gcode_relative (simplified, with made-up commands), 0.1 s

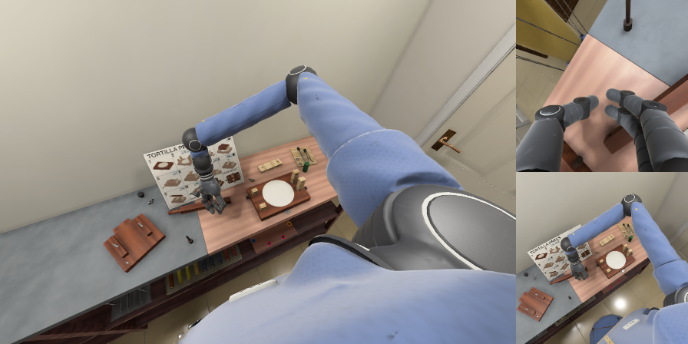R 577 -74 955, -36 7 -93, 84 46 -29, 11, tips 0 -17 176, 15 16 177, -15 16 177. Base. Head -30 49. Camera 126 -44 1700, 57 -33 -76, -50 -87 0

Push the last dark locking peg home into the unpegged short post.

G91 G1 X-2.0 Y22.7 Z1.3 A1.8 B3.1 C3.4 S15.5
